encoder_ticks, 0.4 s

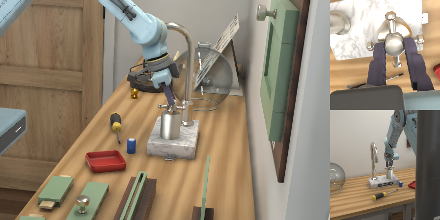R joints -11 34 -12 94 3 35 -18, 670 30 990, 38 1 -93, 3 -100 0, 22. Torso joints 509. Base. Camera 791 -1356 1415, -9 94 -32, 99 12 6
1924,2439,1915,3117,2086,2450,1844,22,509,0,0,2048

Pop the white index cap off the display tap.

1917,2404,1907,3129,2070,2475,1843,13,509,0,0,2048
